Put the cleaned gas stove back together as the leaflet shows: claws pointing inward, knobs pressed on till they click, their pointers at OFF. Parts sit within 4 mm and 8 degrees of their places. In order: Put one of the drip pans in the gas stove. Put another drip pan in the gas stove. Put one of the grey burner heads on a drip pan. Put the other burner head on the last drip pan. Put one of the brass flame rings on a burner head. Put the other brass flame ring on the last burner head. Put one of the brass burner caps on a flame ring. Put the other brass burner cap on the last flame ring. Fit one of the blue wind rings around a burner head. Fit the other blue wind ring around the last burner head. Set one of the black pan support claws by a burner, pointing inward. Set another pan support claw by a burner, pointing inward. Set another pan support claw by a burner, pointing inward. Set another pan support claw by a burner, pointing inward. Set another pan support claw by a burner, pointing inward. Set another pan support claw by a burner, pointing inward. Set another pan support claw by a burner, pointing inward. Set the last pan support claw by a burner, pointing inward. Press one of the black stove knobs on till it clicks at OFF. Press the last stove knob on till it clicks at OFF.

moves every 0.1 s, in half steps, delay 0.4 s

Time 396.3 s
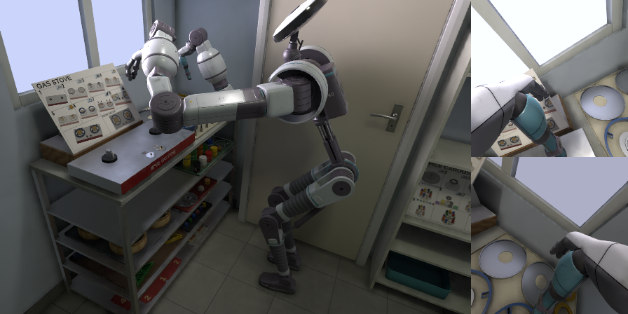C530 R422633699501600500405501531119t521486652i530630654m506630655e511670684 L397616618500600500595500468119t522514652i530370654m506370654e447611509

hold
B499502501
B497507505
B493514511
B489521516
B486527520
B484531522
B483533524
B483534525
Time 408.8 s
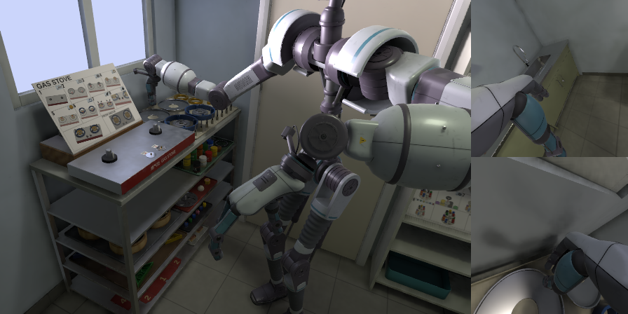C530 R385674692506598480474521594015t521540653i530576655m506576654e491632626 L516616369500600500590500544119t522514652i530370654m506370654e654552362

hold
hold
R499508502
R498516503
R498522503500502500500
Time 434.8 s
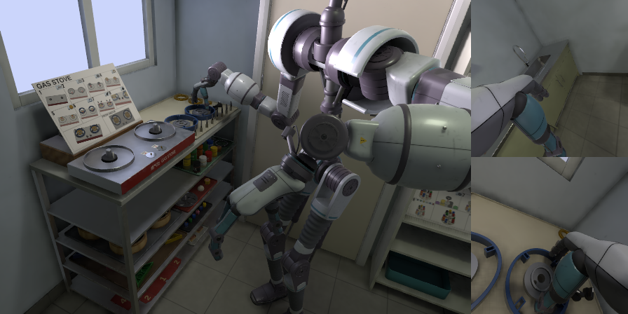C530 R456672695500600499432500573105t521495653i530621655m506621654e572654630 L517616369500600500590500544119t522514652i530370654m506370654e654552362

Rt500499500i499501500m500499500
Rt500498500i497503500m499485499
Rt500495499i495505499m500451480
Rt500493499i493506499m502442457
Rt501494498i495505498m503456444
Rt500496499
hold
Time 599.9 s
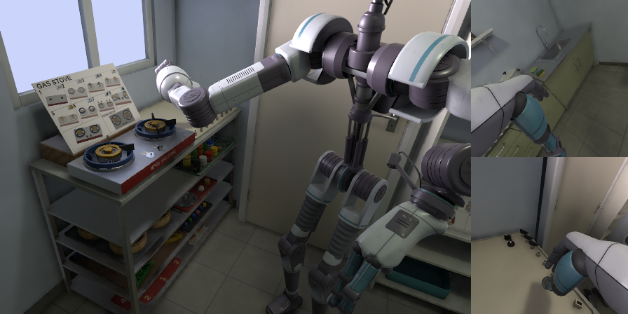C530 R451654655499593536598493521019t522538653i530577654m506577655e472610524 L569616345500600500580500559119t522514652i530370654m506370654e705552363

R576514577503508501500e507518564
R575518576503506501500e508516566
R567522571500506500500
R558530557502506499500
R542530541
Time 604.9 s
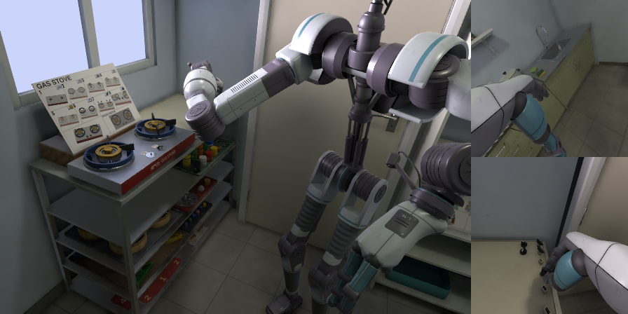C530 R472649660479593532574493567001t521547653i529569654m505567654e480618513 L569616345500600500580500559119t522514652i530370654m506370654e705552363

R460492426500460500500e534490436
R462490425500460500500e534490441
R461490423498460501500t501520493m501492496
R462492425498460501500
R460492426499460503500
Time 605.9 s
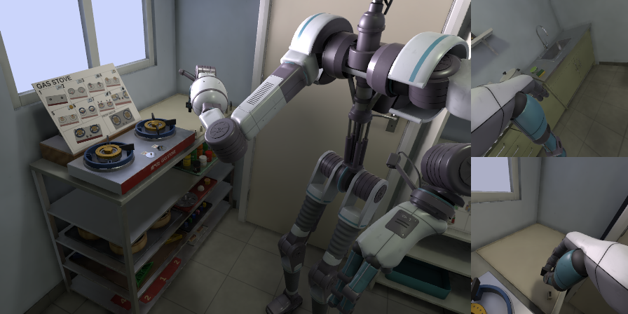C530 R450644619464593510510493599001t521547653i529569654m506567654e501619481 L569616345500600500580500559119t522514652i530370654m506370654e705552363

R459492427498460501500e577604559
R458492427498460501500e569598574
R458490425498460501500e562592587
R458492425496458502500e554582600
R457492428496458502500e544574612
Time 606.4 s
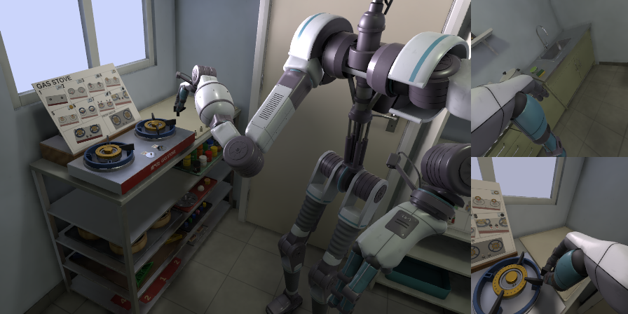C530 R439642598463593497475493596001t521547653i529569654m506567654e516633481 L569616345500600500580500559119t522514652i530370654m506370654e705552363

R457490428496460502500e535564620
R456492426497460499500e525554627
R456492426496458500500t501519493m501491495e515542633
R456490426496458502500e506530638
R456492426496460502500e496520641
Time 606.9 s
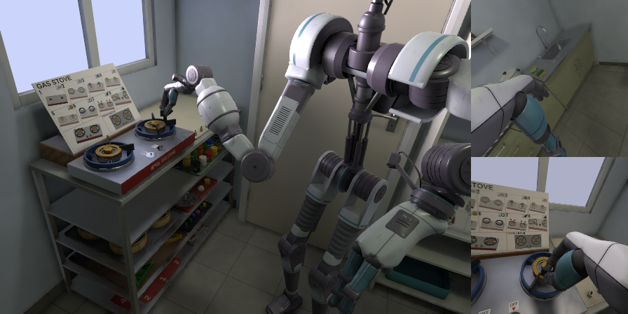C530 R428639577467593484442493581001t521547653i529569654m506567654e532656503 L569616345500600500580500559119t522514652i530370654m506370654e705552363

R456490426496460502500e485508642
R456490426497460499500e475494631
R456490426497460499500e465484587
R456492426496460500500
R455496424496460500500
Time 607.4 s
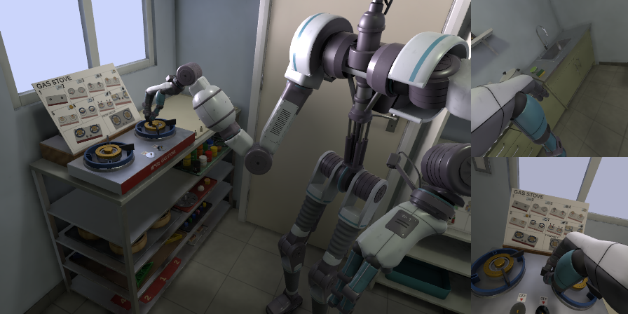C530 R417637556475593473416493554001t521547653i529569654m506567654e535666537 L569616345500600500580500559119t522514652i530370654m506370654e705552363

R454496423498460501500
R455498424498460501500
R454504427498460501500
R454510427498462501500
R453518430498462501500
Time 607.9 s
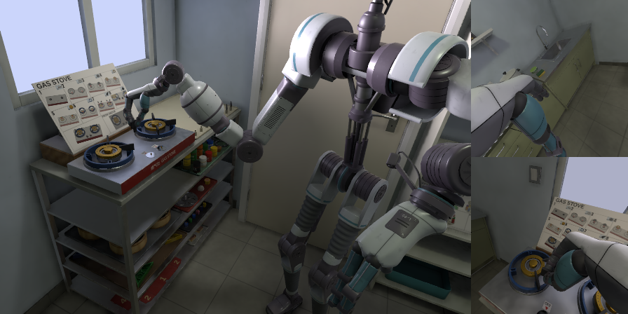C530 R406636535488593465402495520001t521547653i529569654m506567654e526662555 L569616345500600500580500559119t522514652i530370654m506370654e705552363

R456528431498462501500
R463540443498466501500
R471548459498472501500
R483546477498482501500
R492536493500492500500e502502495
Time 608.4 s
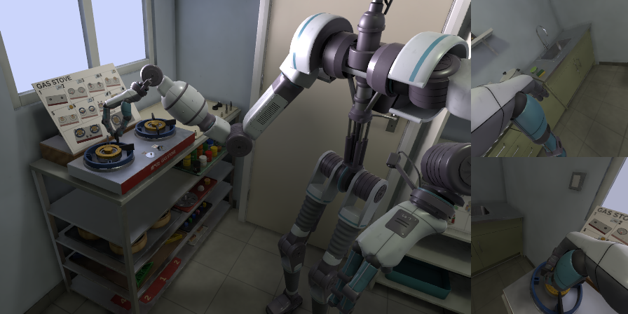C530 R396639515501593463401495484001t521547653i529569654m506567654e513656555 L569616345500600500580500559119t522514652i530370654m506370654e705552363

R496520500500498500500
R498510501
hold
hold
hold
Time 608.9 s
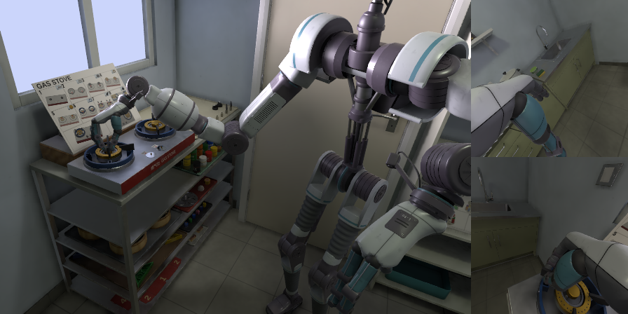C530 R391649507508593464406495465001t521547653i529569654m506567654e509653554 L569616345500600500580500559119t522514652i530370654m506370654e705552363

R500500500
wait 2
R497504499500492500500
R497508499500486500500
R496514500500486500500
R497516499500488500500
R499516498500492500500
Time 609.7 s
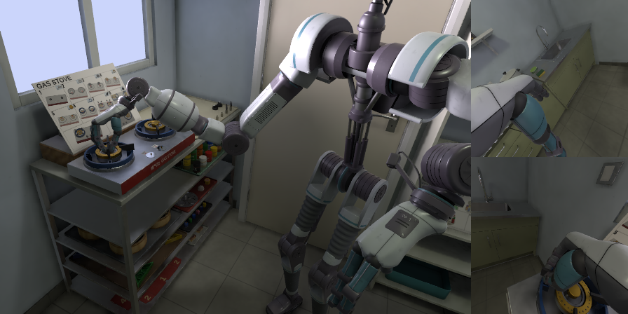C530 R391650507508593463406494466001t521547653i529569654m506567654e509653554 L569616345500600500580500559119t522514652i530370654m506370654e705552363

R500514500
R500514500
R500510500
R500506500
hold
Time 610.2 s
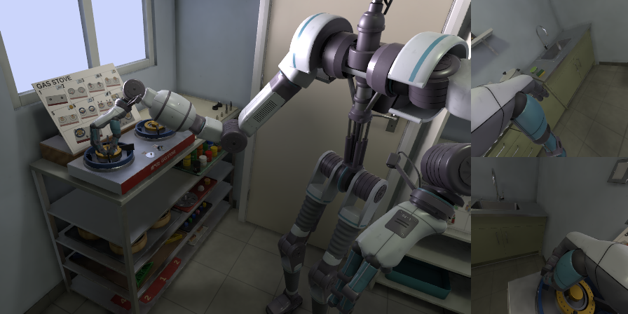C530 R390654507512593464411494456001t521547653i529569654m506567654e507652555 L569616345500600500580500559119t522514652i530370654m506370654e705552363

hold
hold
R499508498
R497516499
R497520499
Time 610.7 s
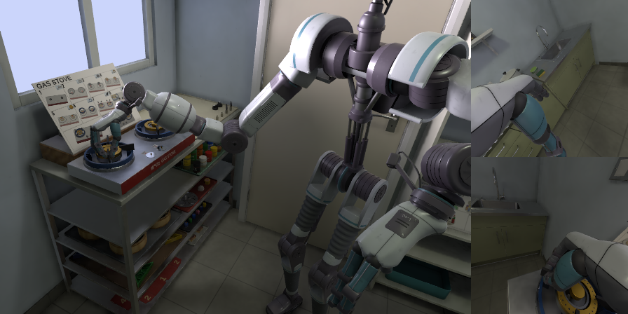C530 R390656507512593464411494456001t521547653i529569654m506567654e508652556 L569616345500600500580500559119t522514652i530370654m506370654e705552363

R497514499
R497510499
Rt500514495i501492497m500493496
Rt500505499i500497499m500498499
R500502500t499500500i499500500m500501500
Rt500499500i499501500
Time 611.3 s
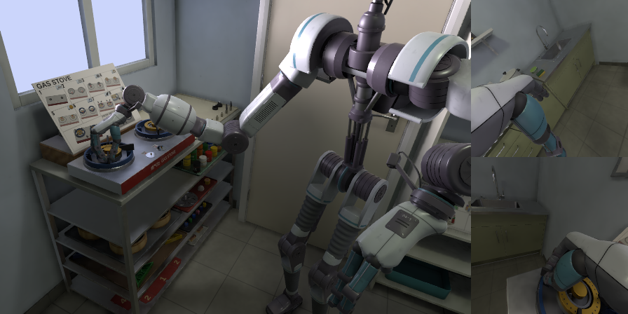C530 R390659506512593464411494456001t522547653i529569654m506567654e509653555 L569616345500600500580500559119t522514652i530370654m506370654e705552363

Ri500501500m500501500
Ri500501500m500501500
Rt500498499i500503500m500503500
Rt500495499i500507500m500508500
Rt500494499
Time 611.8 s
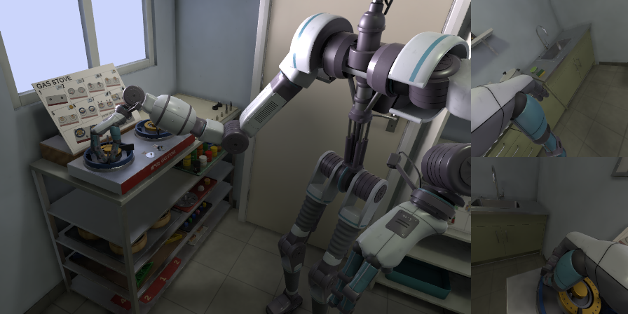C530 R390660506512593464411494456004t522544654i529570654m506568654e509653556 L569616345500600500580500559119t522514652i530370654m506370654e705552363

Rt500497500i501504500
Rt500499501i501500501
hold
R500492500
R500482500
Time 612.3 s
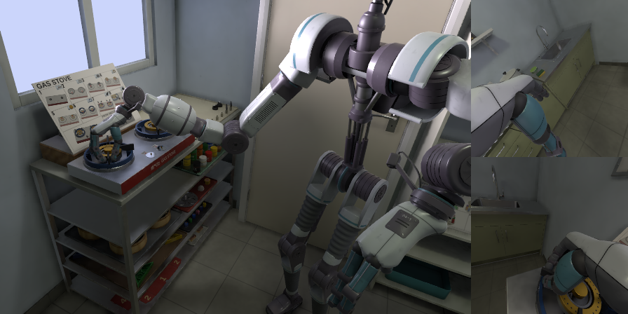C530 R390660506512593464411494456015t522540652i529576654m506575654e509653556 L569616345500600500580500559119t522514652i530370654m506370654e705552363

R500468500
R501460502i500501500m500501501
R506450511500504500500t500499500
R515444524500512500500
R527454547500524500500i500501500m500501500e523514508
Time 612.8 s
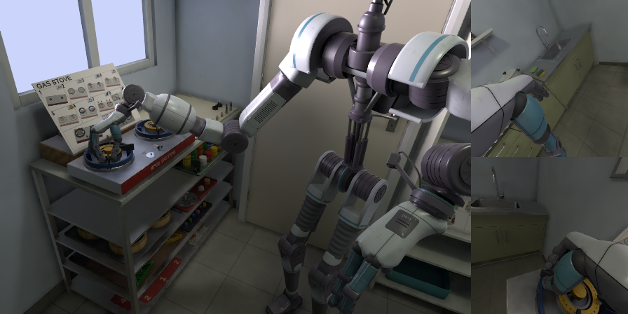C530 R390657506512593464411494456017t522539653i530576655m506576654e508652556 L569616345500600500580500559119t522514652i530370654m506370654e705552363

R538468566500534500500e541526510
R543484577499538498500e553534515
R544492581499538498500e556532515
R544500581502538499500e559532512
R544504578502540499500
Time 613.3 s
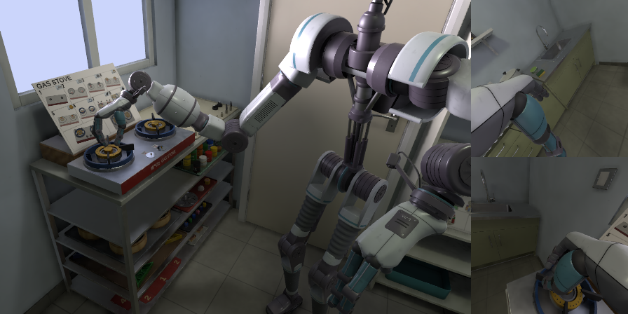C530 R393645513507593463406494467019t522538653i530577655m506578655e509652557 L569616345500600500580500559119t522514652i530370654m506370654e705552363

R546508577502540499500
R544508578500540500500
R544508578502540499500
R544510578501540497500
R544508578501540497500e551516511
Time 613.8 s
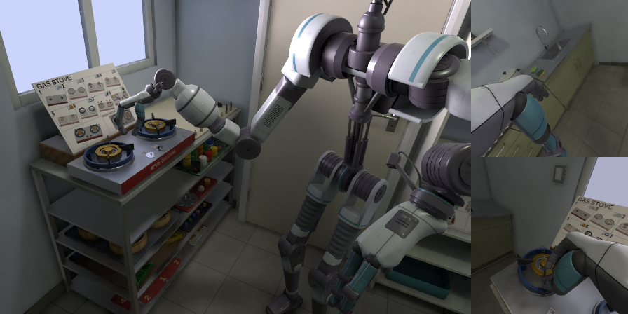C530 R404644534494593463400494502019t522538653i530578655m506578655e524661560 L569616345500600500580500559119t522514652i530370654m506370654e705552363

R544508578502540499500e555512539
R544508578502540499500e553510535
R544508578502538499500e551506545
R543508577500538500500e548504538
R543508579502540499500e543506520
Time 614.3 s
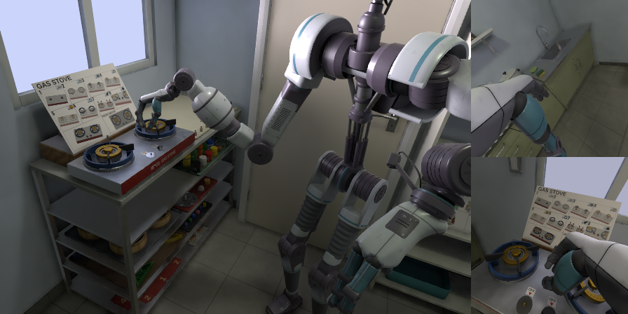C530 R416645555481593467408495538019t522538653i530578655m506578655e539667561 L569616345500600500580500559119t522514652i530370654m506370654e705552363

R542508578502540499500e542502532
R542508575502540499500e540500536
R543508577500540500500e534502516
R542506575500540500500e531498529
R541506573502540499500e528494535
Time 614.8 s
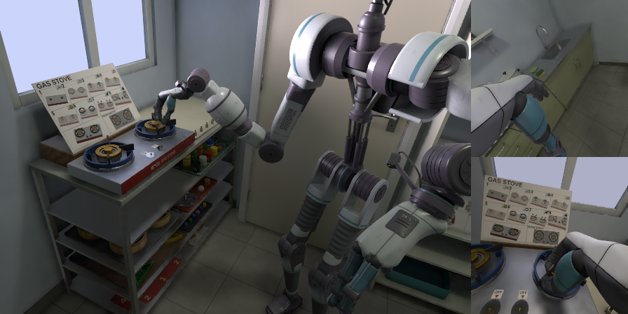C530 R427647576470592476427494568019t522538653i530578655m506578655e552669570 L569616345500600500580500559119t522514652i530370654m506370654e705552363

R542508578502540499500e522498515
R541508576499540498500e514504492
R542508575501538497500
R541506576502540499500
R541508576502540499500
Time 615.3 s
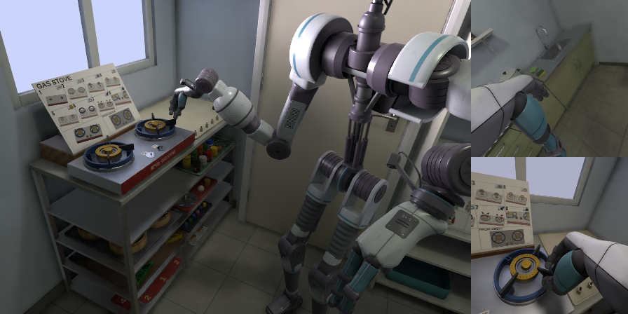C530 R438648597463592489456494590019t522538653i530578655m506578655e562668578 L569616345500600500580500559119t522514652i530370654m506370654e705552363

R540510574501540497500e496502493
R541508576501540497500e494500497
R541506576502540499500e489500497
R540508574500540500500e486500496
R538510575501540497500e476502485
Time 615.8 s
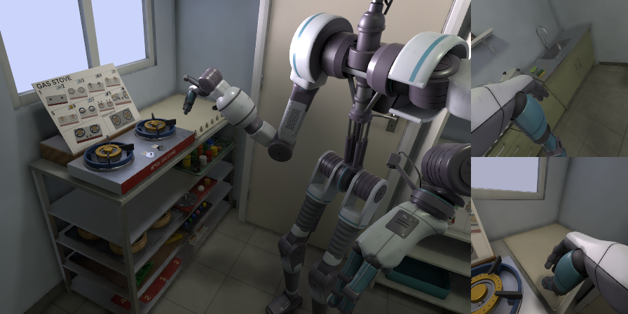C530 R449650618462592502491494599019t522538653i530578655m506578655e564669575 L569616345500600500580500559119t522514652i530370654m506370654e705552363

R538506575501540497500e467500481
R538510575501540497500e470498491
R539510577502540499500e472496503
R539508577500540500500e468494508
R539508577500540500500e449494484
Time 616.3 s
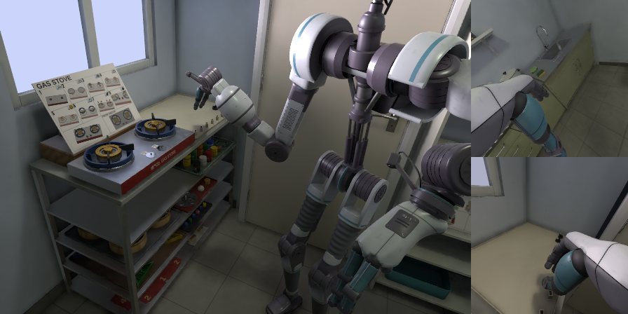C530 R460651638465592515527494596019t522538653i530578655m506578655e561670574 L569616345500600500580500559119t522514652i530370654m506370654e705552363

R537506578501540497500e430490467
R536508576501540497500e410486451
R536508576501540497500e393478444
R538512575501540497500e384468449
R538510575502540499500e406464485
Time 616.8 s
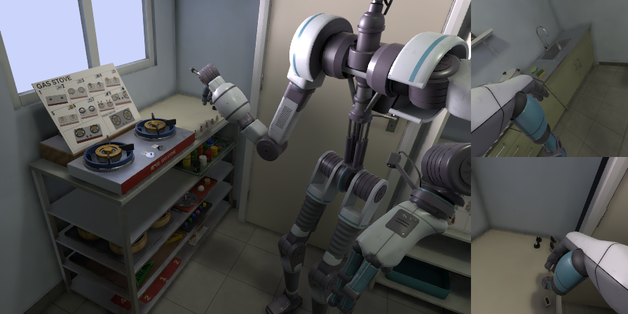C530 R471653660472592527559494580019t522538653i530578655m506578655e552669572 L569616345500600500580500559119t522514652i530370654m506370654e705552363

R538512575502540499500e436468525
R538512579501540497500e442466540
R538514579499540498500e430456535
R534518577500540500500e440456544
R533524573500540500500
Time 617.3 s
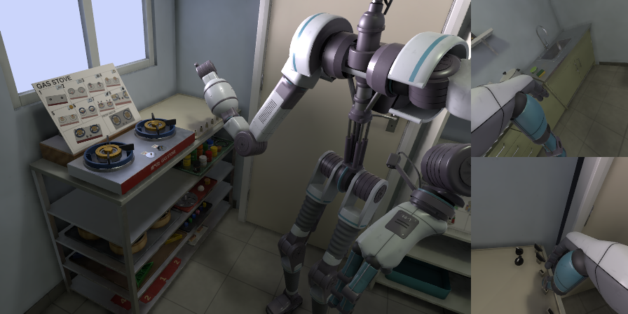C530 R481655680484592535584494554020t522538653i530578655m506578655e527662562 L569616345500600500580500559119t522514652i530370654m506370654e705552363

R530534564502536499500
R527538554500530500500
R517538536500518500500
R507530517500508500500
R502522504
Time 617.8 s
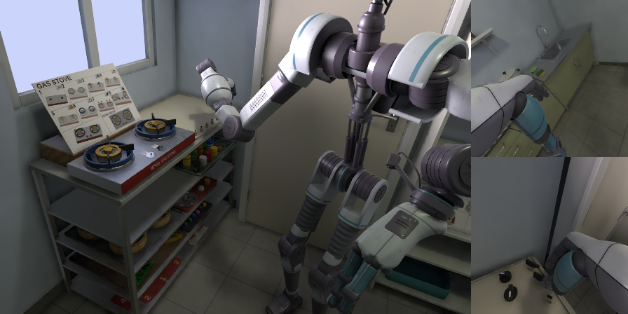C530 R492659701498593538598494520020t522538653i530578655m506578655e513652575 L569617345500600500580500559119t522514652i530370654m506370654e705552363

R500510500500502500500
hold
hold
hold
hold
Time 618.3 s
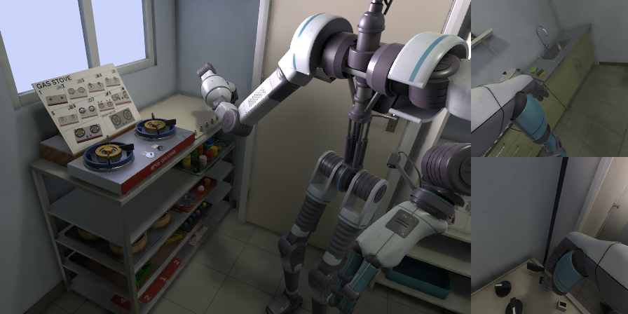C530 R495667707503593538599493508020t522538653i530578655m506578655e511648582 L569616345500600500580500559119t522514652i530370654m506370654e705552363

R500500500
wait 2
R500516500
R500530500502498499500
R499536498
R499532498t500503500i500497500m500498500
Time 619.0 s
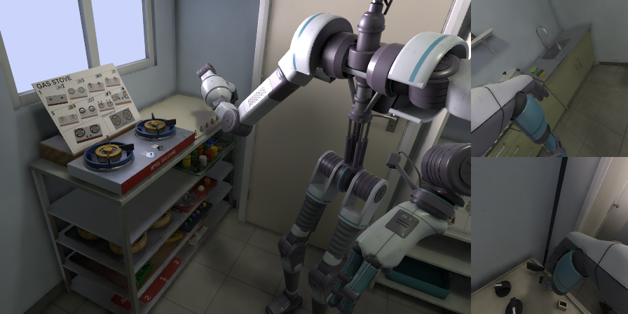C530 R495668707503593538599493508020t522538653i530578655m506578655e510648582 L569616345500600500580500559119t522514652i530370654m506370654e705552363

R500526500t500506500i500494500m500494500
R500520500i500493500
R500512500t500505500i500493500m500494500
Rt500505500i500493500m500494500
Rt500505500i500494500m500494500
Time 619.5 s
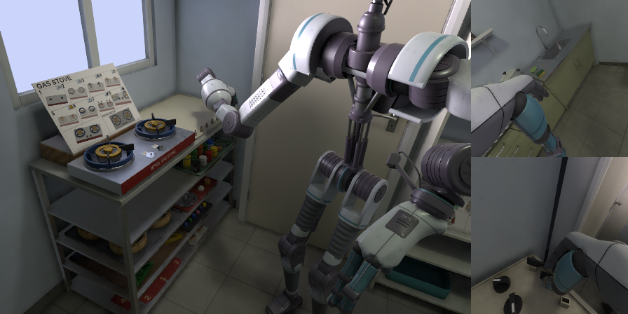C530 R495674707503592538599493509019t522538653i530577655m506578655e512650581 L569616345500600500580500559119t522514652i530370654m506370654e705552363

Rt500501499i500497499m500497499
Rt500509497i500493497m500498498
Rt501518494i499488495m500496497
Rt502523492i499485494m500494497
Ri499486494
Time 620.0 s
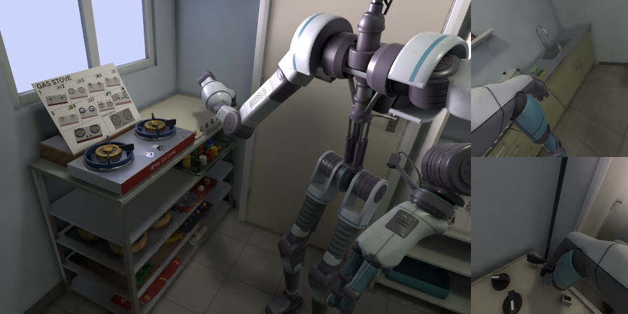C530 R495677707503592538599493509004t522545654i530568656m506569655e512650581 L569616345500600500580500559119t522514652i530370654m506370654e705552363

Rt503522492i499485494m501493497
hold
R500498500
R500490500
R500480500
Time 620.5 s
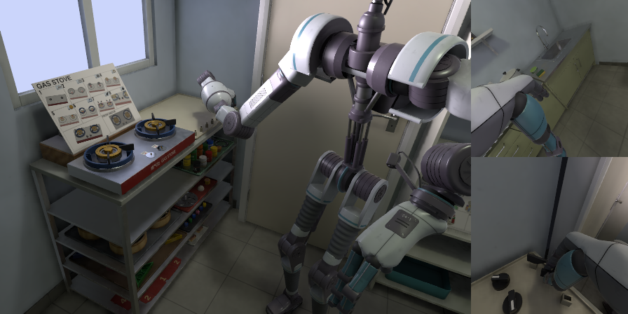C530 R495677707503592538599493509001t521546653i530567655m506569654e512650581 L569616345500600500580500559119t522514652i530370654m506370654e705552363

R500466500
R499456498
R494444489500498500500
R486438478499492498500
R471438454499486498500e480498459
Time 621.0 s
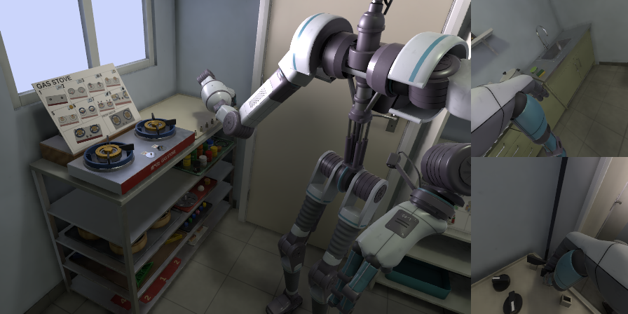C530 R495675707503592539599493509001t521546653i529567655m507568654e512650581 L569616345500600500580500559119t522514652i530370654m506370654e705552363

R457444432500480500500e468498428
R447454417500476500500e476504417
R443466410500476500500e495514423
R440478410500476500500
R441484411500476500500
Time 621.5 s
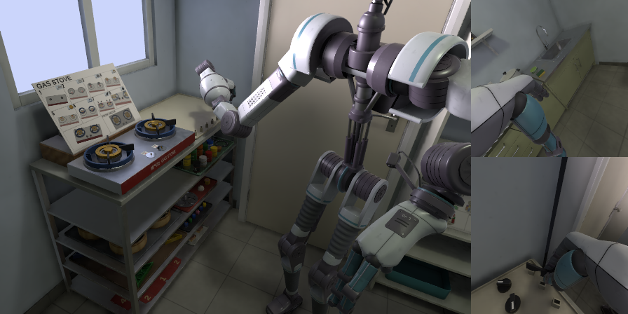C530 R492661702502592538599492514001t521546653i529567655m507568654e509648577 L569616346500600500580500559119t522514652i530370654m506370654e705552363

R441488411500474500500
R440488410500474500500
R439490408500476500500
R438490411500476500500e511506440
R438490411498476501500e514506445
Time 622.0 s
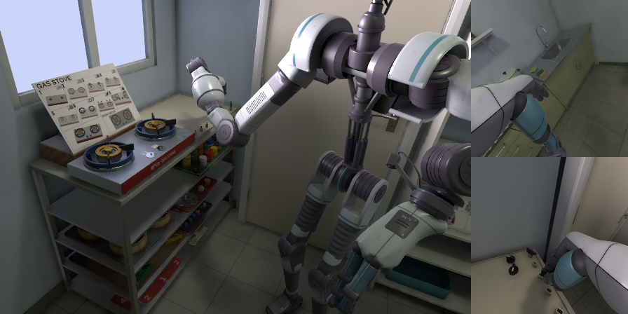C530 R476652679493592538593493536001t521546653i529567655m507568654e507651557 L569616345500600500580500559119t522514652i530370654m506370654e705552363

R439488412498476501500
R440488410500474500500
R440490410500474500500
R440490410500476500500
R438488411498476501500
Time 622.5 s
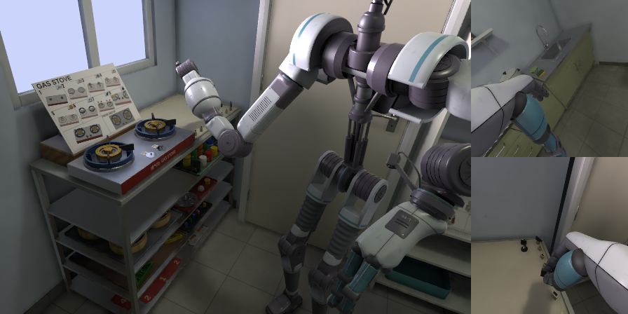C530 R460649655484592535583493556001t521546653i529567655m507568654e510654540 L569616345500600500580500559119t522514652i530370654m506370654e705552363

R438490411497476499500e509496457
R439490412500474500500e516504475
R439490412500474500500e516506480
R441490411498476501500e508498473
R438490411498476501500
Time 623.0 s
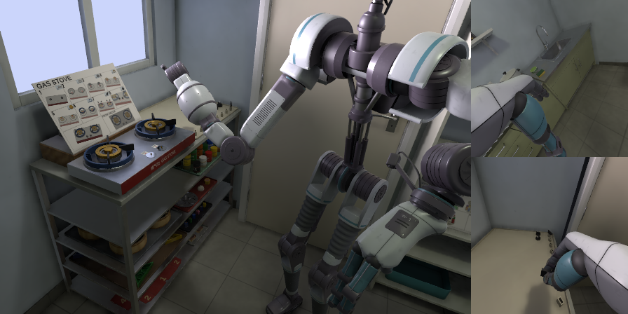C530 R443646631477592531568493573001t521546653i529567655m507568654e512653525 L569616345500600500580500559119t522514652i530370654m506370654e705552363

R438488411498474501500
R438488411498474501500
R440488410500474500500
R439490412500476500500
R438490411498476501500e497488474
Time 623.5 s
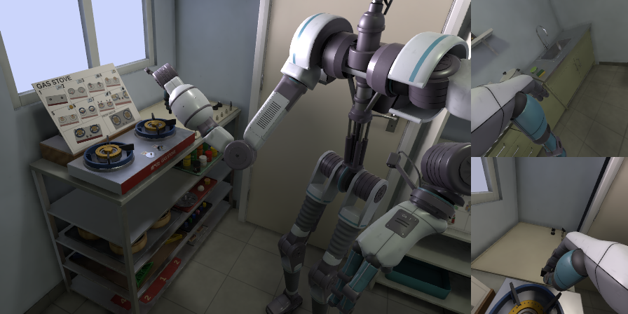C530 R427643607471592525550493586001t521546653i529567655m507568654e515652517 L569616345500600500580500559119t522514652i530370654m506370654e705552363

R438488411499474503500
R438488411499474503500e495490482
R438488411498474501500e490492494
R439488412500476500500e487488493
R439488412500476500500
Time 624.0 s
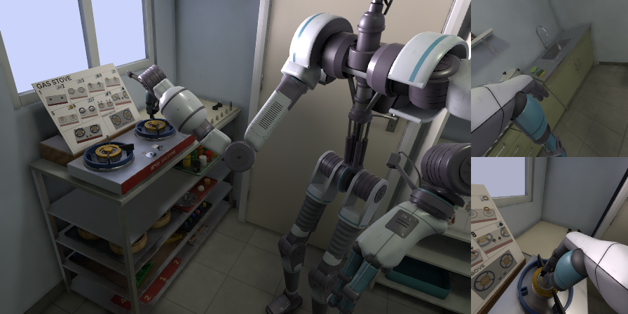C530 R410640582467593517529493596001t521546653i529567655m507568654e514649508 L569616345500600500580500559119t522514652i530370654m506370654e705552363

R438488411498474501500
R438492411498474501500e482488501
R438492411499474503500e477496526
R439500412498474501500e474500541
R438506411498474501500e470496546
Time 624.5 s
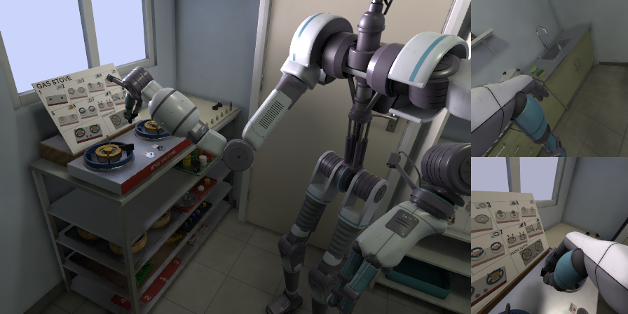C530 R394637558464593510507492599001t521546653i529567655m507568654e511645505 L569616345500600500580500559119t522514652i530370654m506370654e705552363

R438516415498474501500e472496545
R442526418496474502500e471496552
R452542432496478502500e477502562
R466552453498482501500e483508566
R482548475498488501500e492510557
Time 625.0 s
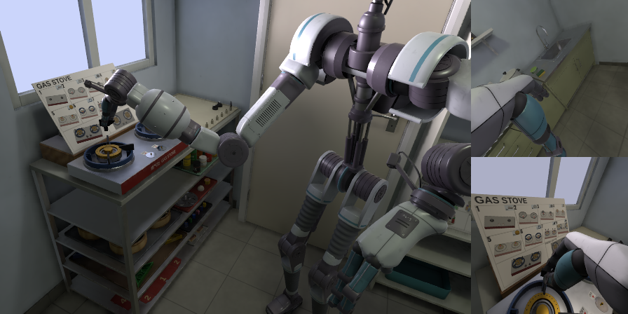C530 R377637533463593501484492598001t521546653i529567655m507568654e505643510 L569616345500600500580500559119t522514652i530370654m506370654e705552363

R494536492t504522492m500493497e500510534
R497520499e503506514
hold
R502502499
hold
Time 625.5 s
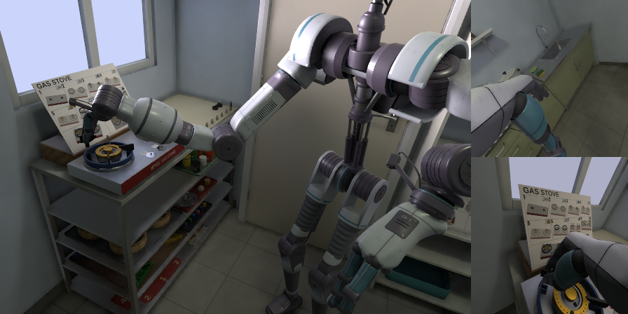C530 R367647517463593495467492594001t521546653i529567655m507568654e499643524 L569617345500600500580500559119t522514652i530370654m506370654e705552363

hold
hold
hold
R498508501499504498500
R496516502499508498500
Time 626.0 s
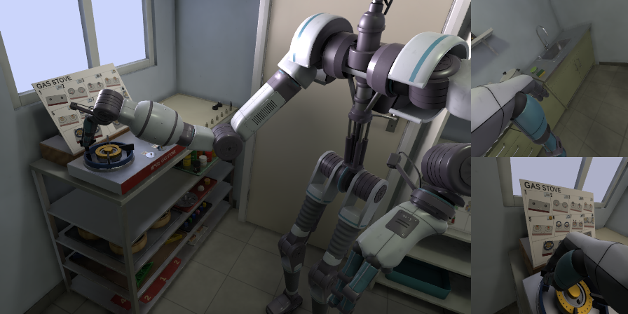C530 R366650517462592494466493594001t521546653i529567655m506568654e499644526 L569616345500600500580500559119t522514652i530370654m506370654e705552363

R496520502499508498500
R498518501500504500500
R501514502
R503510501
R500504500
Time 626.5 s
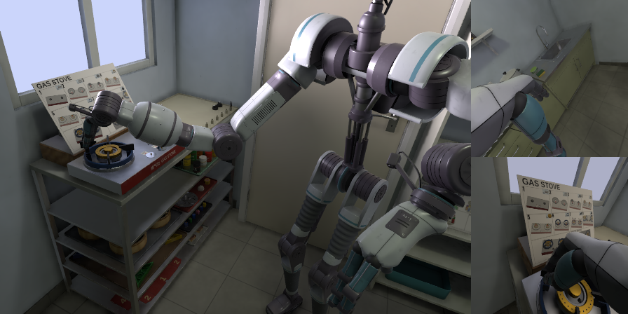C530 R366652517463593494470494595001t521546653i529567655m506568654e499643525 L569616345500600500580500559119t522514652i530370654m506370654e705552363

hold
hold
hold
R500508500
R500518500t503517494i500488496m500495498
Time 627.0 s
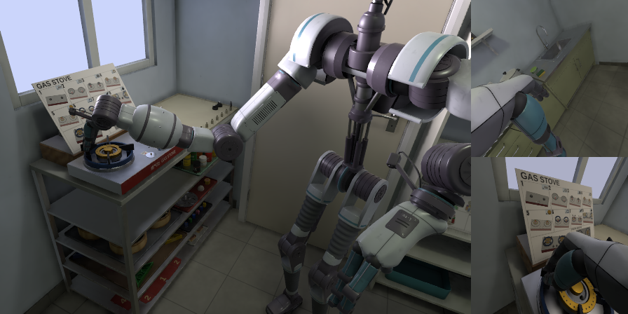C530 R366655517463593495471494595001t521546653i529567655m506568655e500644525 L569616345500600500580500559119t522514652i530370654m506370654e705552363

R501522502t501506499i500496499m500498500
R501516502t500499500i500500499m500501500
R500508500i500500499
Rt500500499i500501499m500501499
Rt500500499i500501500
Rt500498500i500503501m500503500
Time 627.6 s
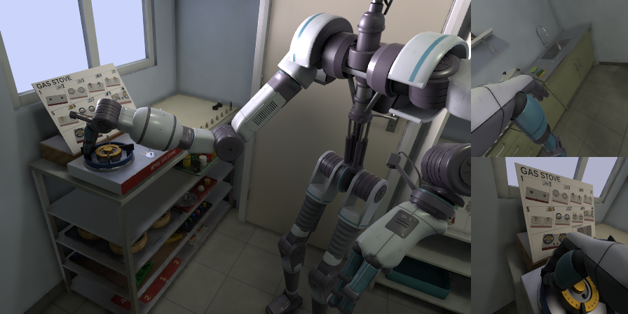C530 R366659518463593495471494595003t521545654i529568655m506569655e500644525 L569616345500600500580500559119t522514652i530370654m506370654e705552363

Rt501494500i500509500m500506500
Rt501494500i500508500m500506500
Rt500497500i501505499
R500498500i501501500
R500490500t500501500
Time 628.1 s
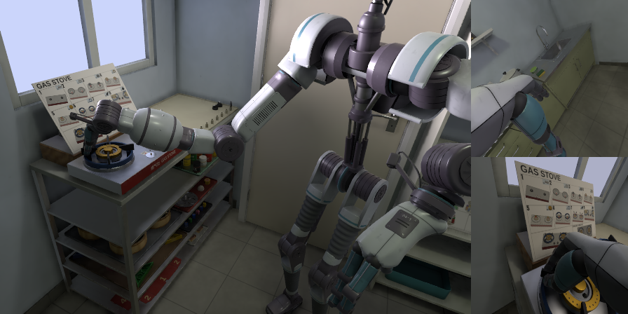C530 R366659518463593495471494595008t521543653i529571655m506571654e501645525 L569616345500600500580500559119t522514652i530370654m506370654e705552363

R500482500
R500470500
R502462504t500499500i500501500m500501500
R509452516500504500500
R521450532501508497500m500501500
